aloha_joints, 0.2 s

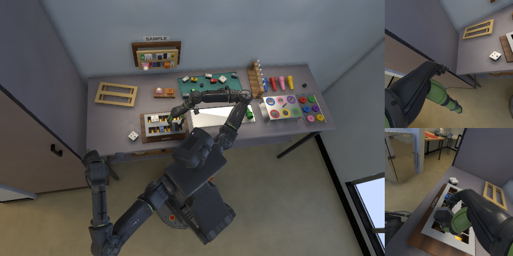R joints 102 69 -97 128 119 -49 -6, 329 -126 94, -24 24 -94, 48 87 10, 48, tips 15 15 124, 24 78 125, 7 79 125, -10 40 66, -22 39 60. L joints 34 117 10 118 117 -84 30, 301 356 306, 0 0 -100, -100 0 0, 96, tips 15 12 123, 21 -106 124, 4 -106 125, -13 -107 122, -28 -104 102. Torso joints 333. Base. Camera -131 301 1377, 26 -35 -90, -63 -77 11
[0.601, 2.035, 0.179, 2.063, 2.040, -1.461, 0.519, 1.00, 0.015, 0.012, 0.123, 0.021, -0.106, 0.124, 0.004, -0.106, 0.125, -0.013, -0.107, 0.122, -0.028, -0.104, 0.102, 1.776, 1.212, -1.685, 2.232, 2.073, -0.863, -0.097, 0.50, 0.015, 0.015, 0.124, 0.024, 0.078, 0.125, 0.007, 0.079, 0.125, -0.010, 0.040, 0.066, -0.022, 0.039, 0.060, 0.333, 0.000, 0.000, 0.000]

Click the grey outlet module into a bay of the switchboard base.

[0.601, 2.036, 0.179, 2.063, 2.040, -1.461, 0.519, 1.00, 0.015, 0.012, 0.123, 0.021, -0.106, 0.124, 0.004, -0.106, 0.125, -0.013, -0.107, 0.122, -0.028, -0.104, 0.102, 1.745, 1.210, -1.698, 2.234, 2.043, -0.837, -0.106, 0.50, 0.015, 0.015, 0.124, 0.024, 0.078, 0.125, 0.007, 0.079, 0.125, -0.010, 0.040, 0.066, -0.021, 0.039, 0.060, 0.333, 0.000, 0.000, 0.000]
